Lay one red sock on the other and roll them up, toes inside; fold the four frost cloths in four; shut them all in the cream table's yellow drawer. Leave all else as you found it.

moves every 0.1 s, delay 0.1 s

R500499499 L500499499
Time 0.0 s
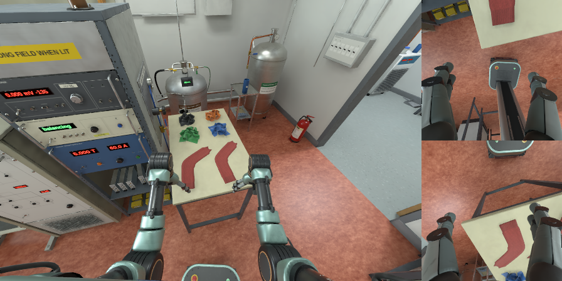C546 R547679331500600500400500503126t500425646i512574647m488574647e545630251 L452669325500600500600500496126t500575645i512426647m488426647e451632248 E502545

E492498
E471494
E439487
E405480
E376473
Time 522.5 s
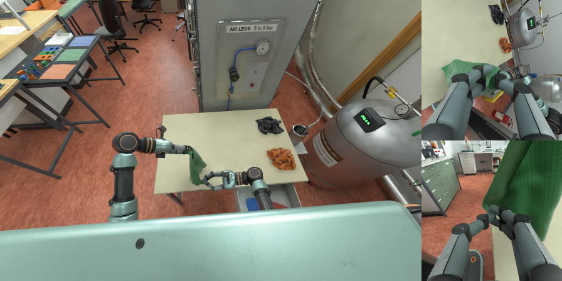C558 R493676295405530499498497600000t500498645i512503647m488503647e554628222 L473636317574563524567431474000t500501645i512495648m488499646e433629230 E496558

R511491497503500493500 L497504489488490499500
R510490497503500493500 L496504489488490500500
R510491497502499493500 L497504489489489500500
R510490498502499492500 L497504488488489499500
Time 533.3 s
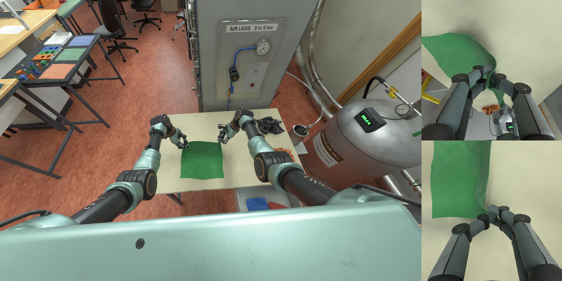C559 R514687361457590496492500600000t500499644i512503647m488504648e548610287 L461687353538592503512492599000t500501644i512495648m488499646e441614273 E496558

hold
R500499499
hold
hold
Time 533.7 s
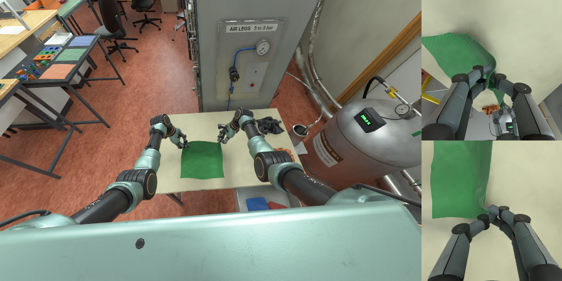C558 R513687361457590497492500600000t500499644i512503647m488504648e548610288 L461687354538592503512492599000t500501644i512495648m488499646e441614274 E496558

hold
hold
hold
R501499493502500500500 L500499495501499500500
R501499487504500501500 L500500491503499500500
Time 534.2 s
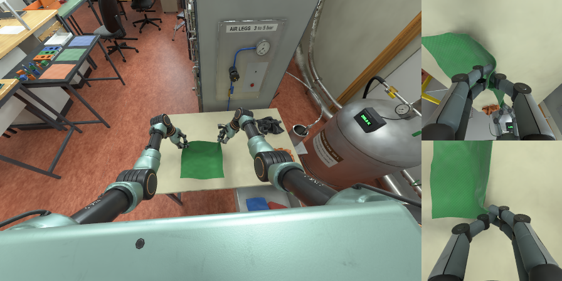C559 R513687361457590497492500600000t500499644i512503647m488504648e548609288 L461687354538592503512492599000t500501644i512495648m488499646e441614274 E496558

R500499480506500501500 L500500486505498501500
R500498476507500501500 L500499483506497501500
R501499474507500501500 L499499482506497501500
R501500475508500501500 L499500483506497501500
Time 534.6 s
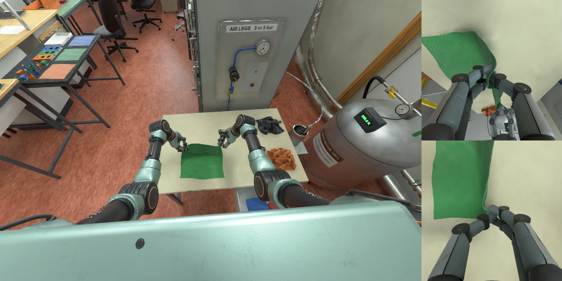C558 R514687354456590505492491599000t500499644i512503647m488504648e548619275 L461687348537592511509485598000t500501644i512495648m488499646e442620265 E496558

R500501477508500501500 L500502483507497501500
R500502477508500502500 L500503483508498501500
R501503476508500502500 L500504481508499502500
R501504475509500502500 L500504481509499502500
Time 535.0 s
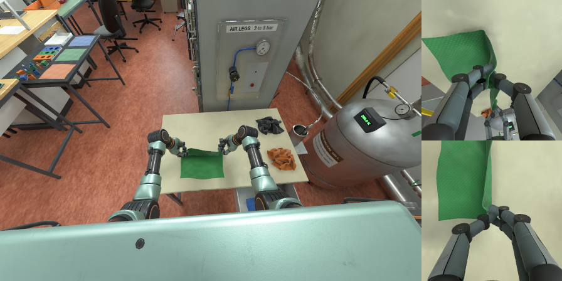C558 R514688345454588515493480598000t500499644i512503647m488504648e548626259 L461688342535591521506475597000t500501644i512495648m488499646e444625252 E496558

R500504476510500501500 L500505480509499501500
R500505476510500501500 L499505480509500501500
R500506477509500501500 L499506481510500502500
R500507477509500502500 L499507482510500502500
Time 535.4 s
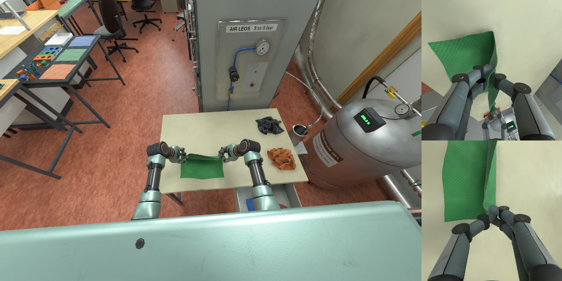C558 R514690336453584526493467594000t500499644i512503647m488504648e548629244 L461691335533589532507463593000t500501644i512495648m488499647e446629239 E496558

R501508478510499502500 L500509482510499502500
R501509478510499502500 L499509482510499502500
R501511478510500501500t500521487 L500509482510500502500
R500512478510500501500 L499510483510500501500
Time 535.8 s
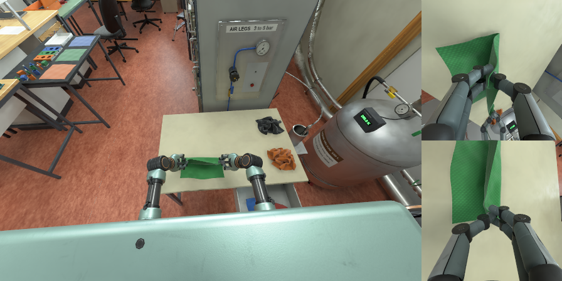C558 R514694327451579537493455589000t500499644i512503647m488504648e549629230 L460694328530584545507451587000t500500644i512495648m488498647e447629226 E496558

R500512479511500501500 L499511484511500501500
R500513480511499502500 L499512484511499502500
R500514480511499502500 L499512485511499502500t500479487
R501514481511500501500 L500513486511499501500
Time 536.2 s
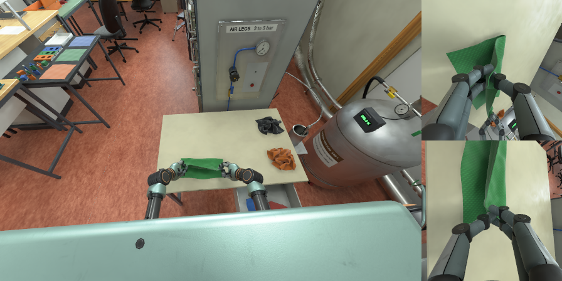C558 R514699320449572548494442581000t500499644i512503647m488504647e550628219 L460699323529577557508439579000t500500644i512495648m488498647e448628215 E496558

R501516481510500501500 L499514487510500501500
R500516484509500501500 L499514489509500501500
R500514489507499501500 L499511492507500501500
R500511493505500501500 L500508495505499501500
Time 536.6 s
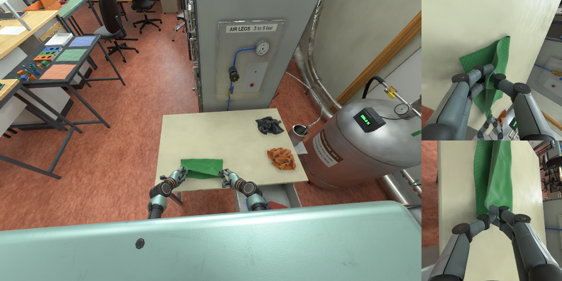C558 R514705313448564557495431572000t500499644i512503647m488504647e551626213 L460705318527569567508429570000t500500644i512495648m488498647e448627209 E496558

R501506497 L500505497
hold
hold
hold
R500500501500499500500t500516490i500485491m500484491 L499500501500501500500t500484490i500516491m500514491
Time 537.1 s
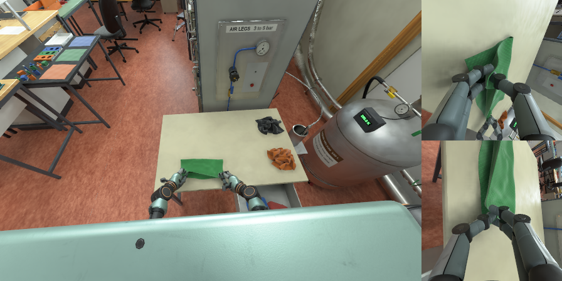C558 R514708312448562559496429570000t500499644i512503647m488504647e551626213 L460707317526567569508427568000t500500644i512495648m488498647e448627208 E496558

R500501503t500495498i500505498m500504497 L499500503t500503498i500499497m500496498
R500500503499499500500t500472502i500523501m500525500 L499500503499500499500t500524502i500483499m500482500
R500498501498499500500t500465503i500529501m500532500 L499499502498500499500t500530503i500478500m500476501
R500497501496499500500t500468502i500528500m500529500 L500497500497500500500t500530502i500476500m500476500
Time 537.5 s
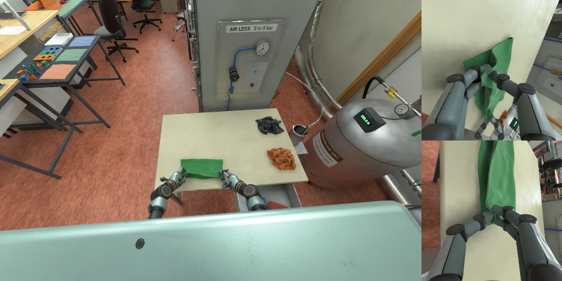C558 R514708313447562558495430571012t500485645i512514647m488515647e552627214 L459707318527568568508428569007t500512644i512487646m488488647e447627209 E496558

R500497500495500500500t500480500i500521499m500518499 L500496499496500500500i500483500m500482500
R500499497495500500500t500482500i500511499 L500496498495500499500i500491500m500490500
R500499495495500499500t500482500 L500497498495500500500t500502500i500494500m500496500
R500500494495500499500t500482500m500501500 L500497497495500500500
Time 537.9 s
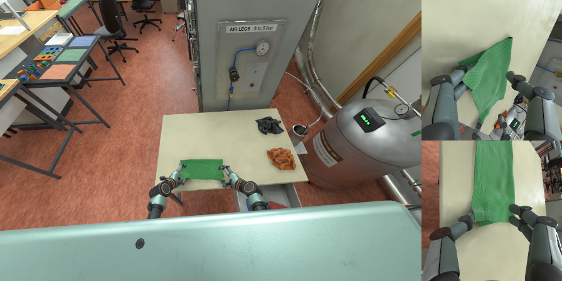C558 R514706314447565554495434575053t500468644i512538647m488539646e552627215 L459706318528572564508432573049t500534645i512469646m488467647e447627210 E496558

R500500494494500500500t500483500 L500497497495500500500i500496500
R500501494494500500500t500484501 L499497497495500500500i500499500
R501501494495500499500t500485501 L499497497495500500500
R501501494495500499500 L500497497495500499500i500501500
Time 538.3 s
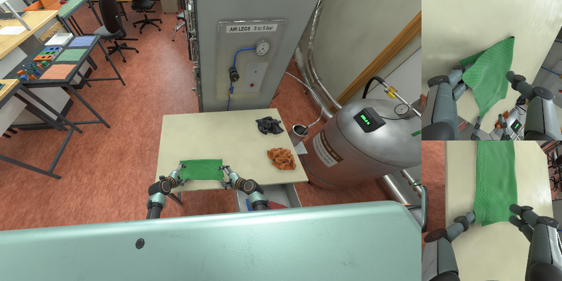C558 R514705313447569549495439579061t500460644i512539646m488539646e551627214 L459705317528576559508437577051t500534645i512466646m488467647e447627210 E496558

R500501493494500499500 L500497497495500499500
R500501494494499500500t500489501 L500497497496500500500
R500501494495499500500 L500497496496500500500
R501501494495500500500t500492501 L500498496495500500500
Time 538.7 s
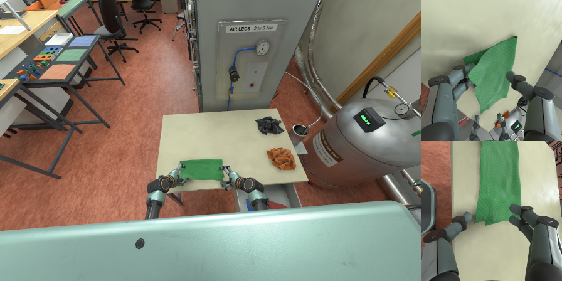C558 R515705311447573544494445584066t500455645i512539646m488539646e551627214 L459704316528579554508442581051t500534645i512466646m488467647e447628211 E496558

R500501494495500499500t500494501 L500498496495500499500
R500501495496500499500t500496500 L500498497496500500500
R499500496497500500500t500497500 L500498497497500500500
Rt500499500
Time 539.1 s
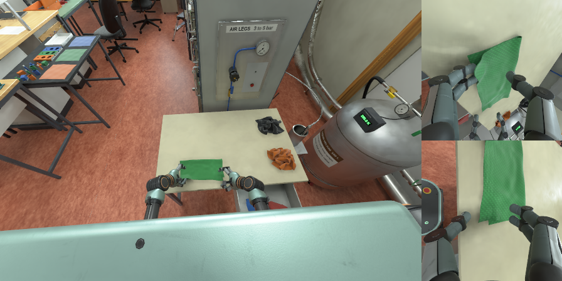C558 R515705309448576539494451587068t500453646i512539646m488539646e551627214 L459704314528583549508448585051t500534645i512466646m488467647e447628211 E496558

Rt500501500
Rt500502500
Rt500503500
Rt500504500
Rt500505500
R501498500 L500499498
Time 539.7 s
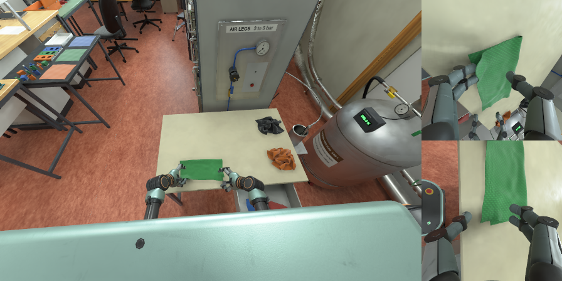C558 R514705309448576539494452587066t500456646i512539646m488539646e551627214 L459703314529583548507448585051t500534645i512466646m488467647e447628211 E496558

R501493498 L499498492
R503486497500499499500 L499496485
R504480497498497497500 L498492481501502501500
R507477499497495495500 L498487481502504502500
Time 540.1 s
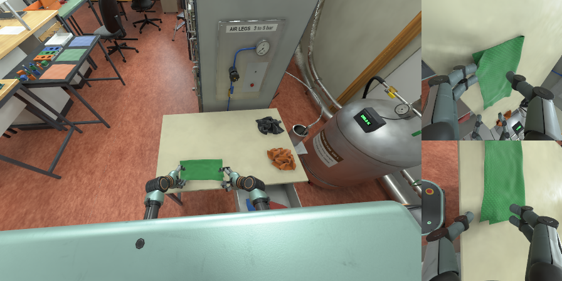C558 R515703308448576538493452587063t500459646i512539646m488539646e551626213 L458703311529583548507448585051t500534645i512466646m488467647e447627208 E496558

R511476503495492493500 L498480484502507504500
R515477507493490491500 L498475487503508505500
R517478509491489489500 L498471489503509506500
R518482509491489489500 L498472490503510505500
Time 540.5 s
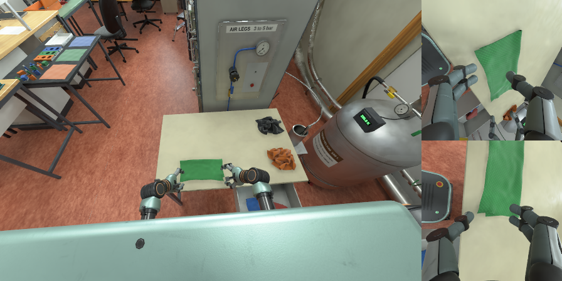C558 R519693309452583528480459589062t500459646i512539646m488539646e552627216 L458695305528583548517446583051t500534645i512466646m488467647e448625201 E496558

R517484508493489490500 L498474491504511505500
R514487506495489491500 L497479492505512505500
R512488504498488491500 L497482492506514506500
R511488504500488492500 L497482491506516506500
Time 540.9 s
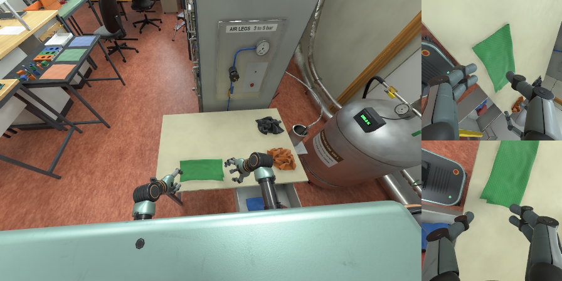C558 R526687312462592512461472588062t500459646i512539646m488539646e553629225 L457685301529583548533444576051t500534645i512466646m488467647e447622195 E496558

R511490504500488493500 L497483491506517505500
R511490504500489492500 L496484492506517505500
R511491504500489492500 L496485493507516506500
R510491504500488492500 L496485493507516506500
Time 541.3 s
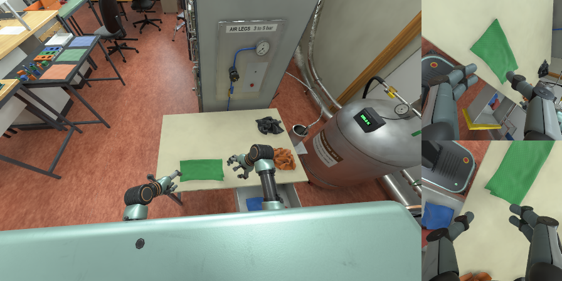C558 R531683314471595506444478580062t500459646i512539646m488539646e553629231 L455678298534581548554442561051t500534645i512466646m488467647e441621191 E496558

R510492504500488493500 L497486493507517506500
R509492503500488493500 L497487493506517505500
R509493502500488492500 L497488493506517505500
R508494503501489492500 L496489494506516505500
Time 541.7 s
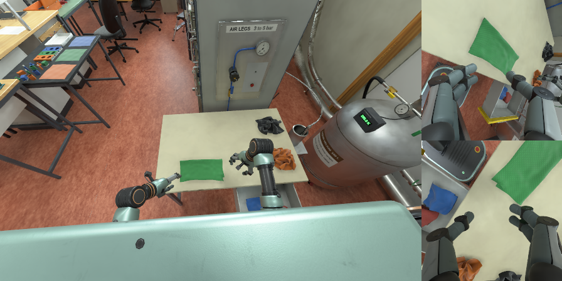C558 R536680315480598502430484569062t500459646i512539646m488539646e552630235 L454673295539579547571442540051t500534645i512466646m488467647e433619188 E496558

R508495503501489492500 L496490495507516506500
R508495502500489493500 L496491496507516506500
R508496502500488493500 L496492496507517506500
R507497501500489493500 L496494496506516505500
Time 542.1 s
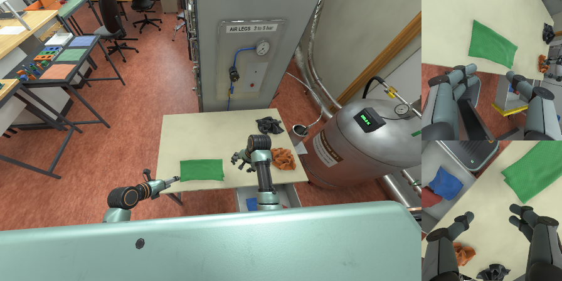C558 R539678317491600501418492557062t500459646i512539646m488539646e549629238 L453669293543578545582446517051t500534645i512466646m488467647e425618187 E496558

R505498500500491494500 L497496497505513504500
R503499500500494495500 L498498498504509503500
R502500500500496497500
hold
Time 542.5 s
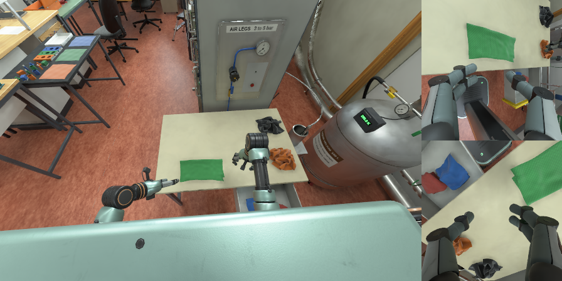C558 R542677317499600500411499546062t500459646i512539646m488539646e546629239 L451667292546578542587450497051t500534645i512466646m488467647e418616188 E496558

L501499499
hold
hold
R500499499
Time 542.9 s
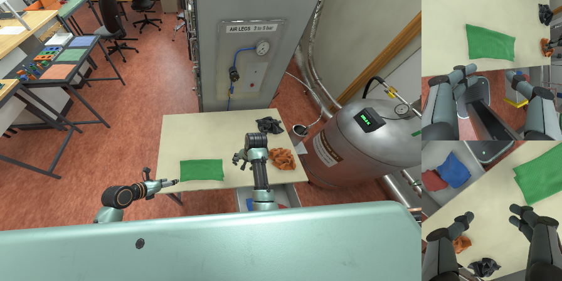C558 R542678317500600500410500544062t500459646i512539646m488539646e545629239 L451667292546578542587451496051t500534645i512466646m488467647e417616188 E496558

B500500504
B500500514
B500500528
B500500543
B500500555
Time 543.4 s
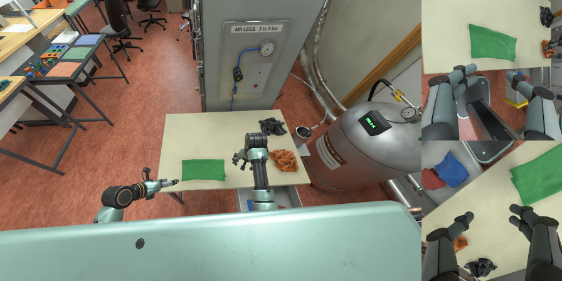C558 R541677317500600500410500544062t500459646i512539646m488539646e545629239 L451667292546578542587451496051t500534645i512466646m488467647e417616188 E496558

B499500566
B499500573
B499500576
B500500577
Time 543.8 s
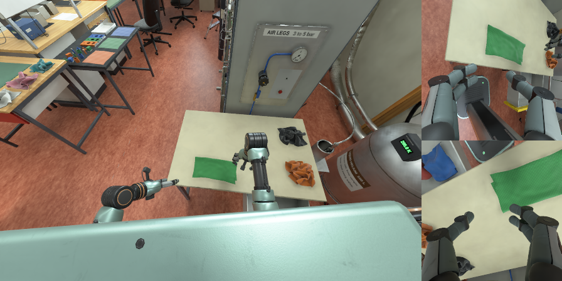C558 R542677317500600500410500544062t500459646i512539646m488539646e545629238 L451667292546578542587451496051t500534645i512466646m488467647e417616188 E496558

B500500575
B500500569
B499500558
B499500546
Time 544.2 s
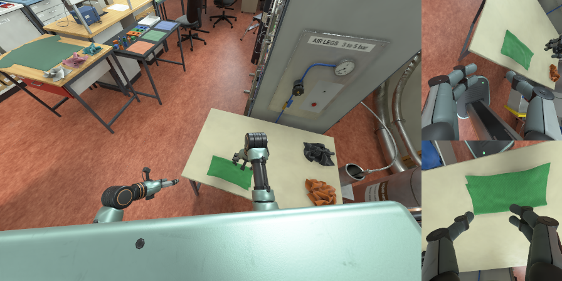C558 R542677317500600500410500544062t500459646i512539646m488539646e545629239 L451667292546578542587451496051t500534645i512466646m488467647e417616188 E496558

B500500532
B500500516
hold
hold
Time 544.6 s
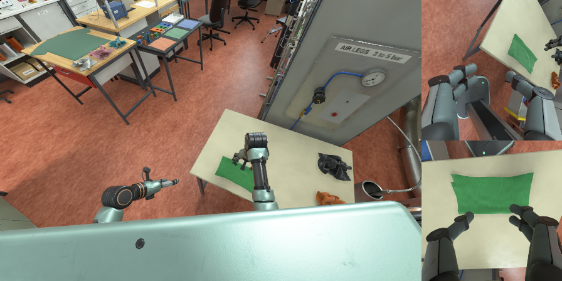C558 R542677318500600500410500544062t500459646i512539646m488539646e545629239 L451667292546578542587451496051t500534645i512466646m488467647e417616188 E496558

hold
hold
hold
R500500499 L500500499
R500505499e500506500 L500505499e500506500
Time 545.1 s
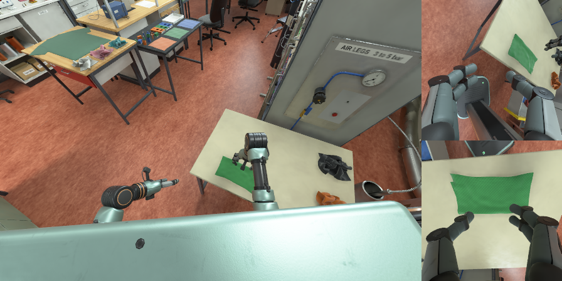C558 R542677317500600500410500544062t500459646i512539646m488539646e545629239 L451667292546578542587451496051t500534645i512466646m488467647e417616188 E496558

R501513499e500514500 L501513499e500514500
R501521499e500521500 L501521499e501521500
R501525500e501522500 L501525499e502523500
R500527499e501523500 L500527499e502524500
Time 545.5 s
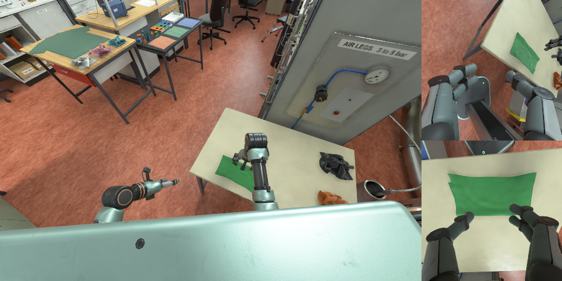C558 R542678317500600500410500544062t500459646i512539646m488539646e545629239 L451668292546578542587451496051t500534645i512466646m488467647e418616188 E496558

R500524499e500523500 L500524500e501523500
R500522499e500523500 L500522499e500523500
R500520500e500522500 L501520499e500522500
R501520499e500522500 L501520499e500521500
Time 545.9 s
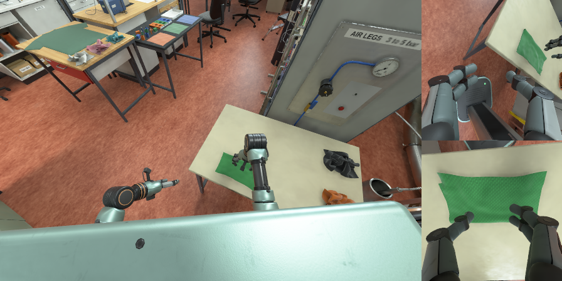C558 R542679317500600500410500544062t500459646i512539646m488539646e545629239 L451669292546578542587451496051t500534645i512466646m488467647e418616188 E496558

R501517499e500521500 L500517499e498521500
R501511499e499518501 L500510499e496516500
hold
hold
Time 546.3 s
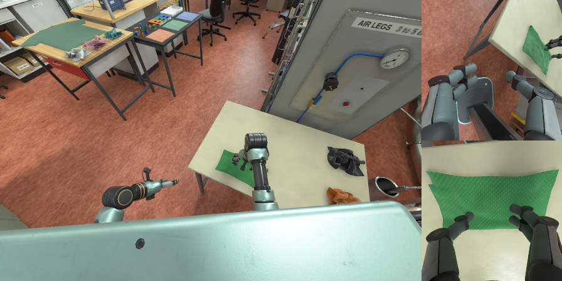C558 R542678317500600500410500544062t500459646i512539646m488539646e545629239 L451668292546578542587451496051t500534645i512466646m488467647e417616188 E496558

hold
R500500499
hold
E491499
E468498
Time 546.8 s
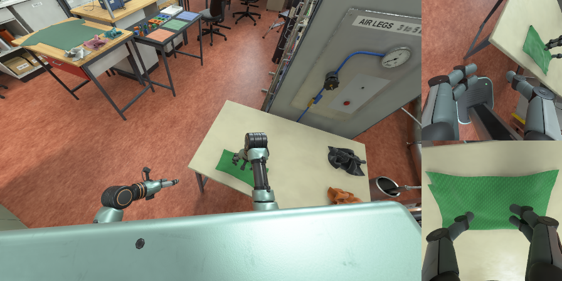C558 R542677317500600500410500544062t500459646i512539646m488539646e545629239 L451667292546578542587451496051t500534645i512466646m488467647e417616188 E496558

E437495
E412493
E407493
E425494
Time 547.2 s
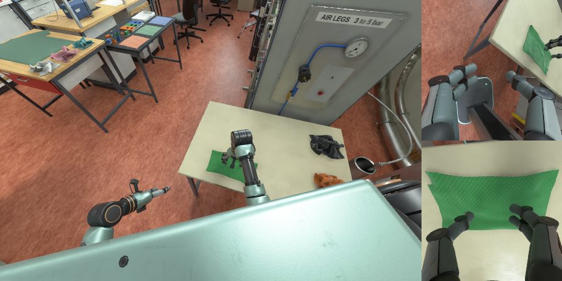C558 R524678324500600500404500526062t500459646i512539646m488539646e542629247 L440667281537578550586451513051t500534645i512466646m488467647e426616173 E485557

hold
hold
hold
hold
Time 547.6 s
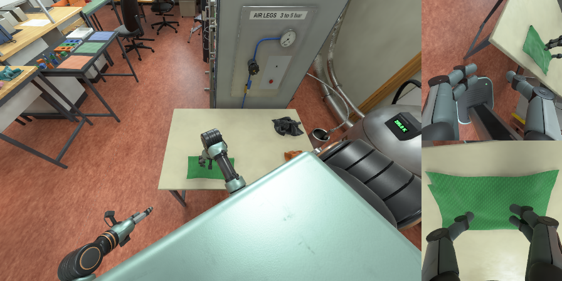C556 R498678327500600500400500501062t500459646i512539646m488539646e535630257 L428668265523578558580451534051t500534645i512466646m488467647e442617156 E470556

hold
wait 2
R500503501
R499507503
R499512504
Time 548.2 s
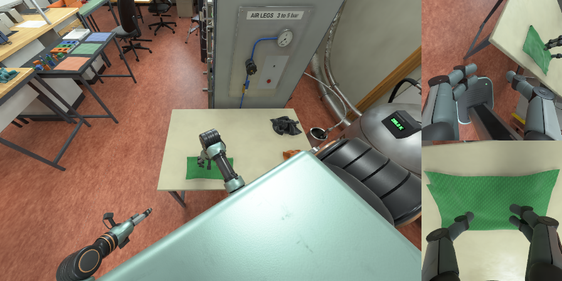C556 R497679327500600500400500501062t500459646i512539646m488539646e535630258 L428668264523578558580451535051t500534645i512466646m488467647e442617156 E470556

R499514504
R499516502
R500515501
R501513500
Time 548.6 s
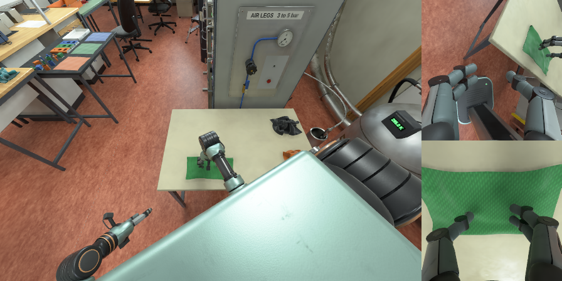C556 R497685328500600500400500501062t500459646i512539646m488539646e536630259 L428668264523578558580451535051t500534645i512466646m488467647e442617156 E470556

R501509500
hold
hold
hold
Rt500505499i500495500m500495500
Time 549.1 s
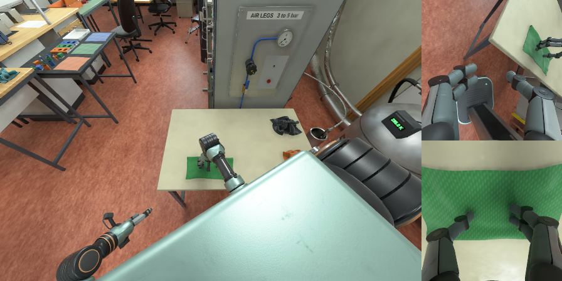C556 R497688329500600500400500501062t500459646i512539646m488539646e536630260 L428668264523578558580451535051t500534645i512466646m488467647e442617156 E470556

hold
hold
Rt500505500i500495500m500495500
Ri500495500
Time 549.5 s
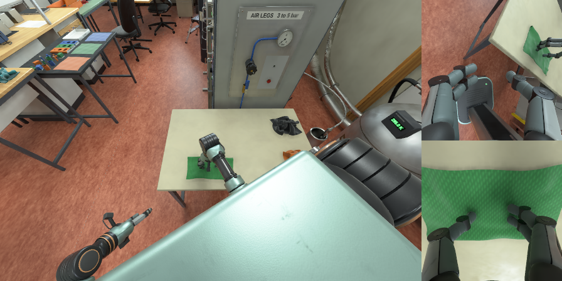C556 R497688329500600500400500501054t500464645i512535646m488535646e536630260 L428668264523578558580451535051t500534645i512466646m488467647e442617156 E470556

Rt500504500m500495500
Rt500504500i500495500m500496500
Rt500504500m500496500
Rt500504500i500496500m500496500
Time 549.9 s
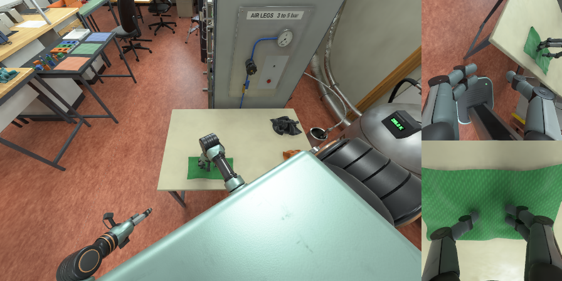C556 R497688329500600500400500501044t500469645i512530646m488531646e536630260 L428668264523578558580451535051t500534645i512466646m488467647e442617156 E470556

Rt500504500i500496500m500496500
Rt500504500i500496500m500496500
Rt500504500i500496500m500496500
Rt500504500i500496500m500496500
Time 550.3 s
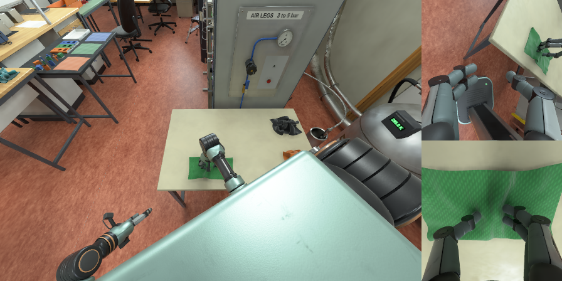C556 R497688329500600500400500501036t500473645i512526646m488526646e536630260 L428668264523578558580451535051t500534645i512466646m488467647e442617156 E470556

Rt500504500i500496500m500496500
Rt500504500i500496500m500496500
Rt500504500i500496500m500496500
Rt500504500i500496500m500496500
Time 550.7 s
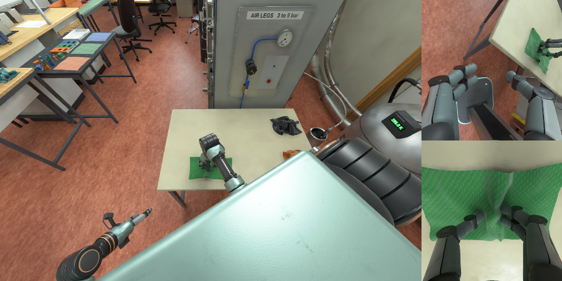C556 R497688329500600500400500501027t500478645i512522646m488522646e536630260 L428668264523578558580451535051t500534645i512466646m488467647e442617156 E470556

Rt500504500i500496500m500496500
Rt500504500i500496500m500496500
Rt500504500i500496500m500496500
Rt500504500i500496500m500496500
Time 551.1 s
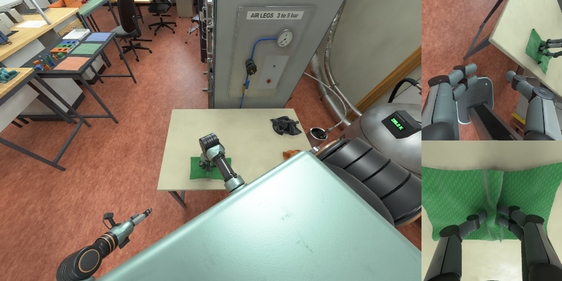C556 R497688329500600500400500501018t500482645i512517646m488518646e536630260 L428668264523578558580451535051t500534645i512466646m488467647e442617156 E470556

Rt500504500i500496500m500496500
Rt500504500i500496500m500496500
Rt500504500i500496500m500496500
Rt500504500i500496500m500496500
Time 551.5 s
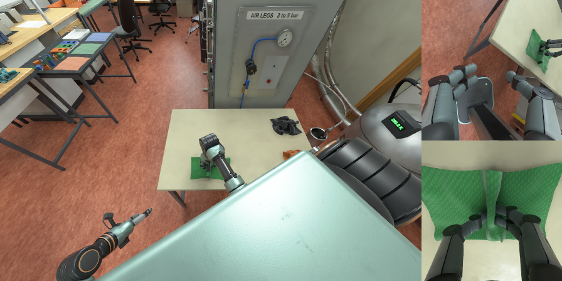C556 R497688329500600500400500501010t500486645i512513646m488514646e536630260 L428668264523578558580451535051t500534645i512466646m488467647e442617156 E470556

Rt500504500i500496500m500496500
Rt500505500i500496500m500496500
R500501499t500505500i500496500m500495500
Rt500505500i500495500m500495500
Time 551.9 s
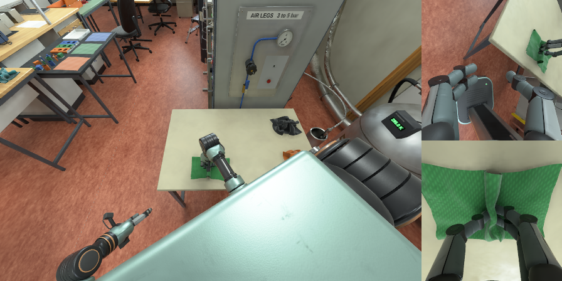C556 R497688329500600500400500501003t500490646i512510647m488511647e536630260 L428668264523578558580451535051t500534645i512466646m488467647e442617156 E470556

Rt500500499i500494500m500494500
Rt500500499i500493499m500493499
Ri500492499m500492499
Ri500493499m500493499
